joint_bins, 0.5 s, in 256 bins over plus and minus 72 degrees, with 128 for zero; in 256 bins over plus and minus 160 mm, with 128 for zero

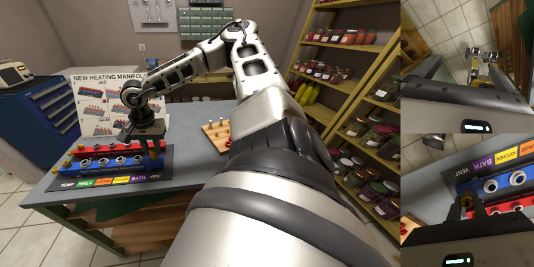R joints -48 121 38 117 -77 69 -73, 384 -290 85, 0 0 -100, 87 49 0, 27. L joints -6 128 38 115 136 -95 43, 305 264 319, 0 0 -100, 0 -100 0, 110. Torso joints 382. Base. Head -62 38. Camera 80 -76 428, 37 -69 -62, -88 -47 0

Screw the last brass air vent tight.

133 132 121 128 131 123 229 51 128 128 128 128 128 128 128 255 128 128 128 128 128 128
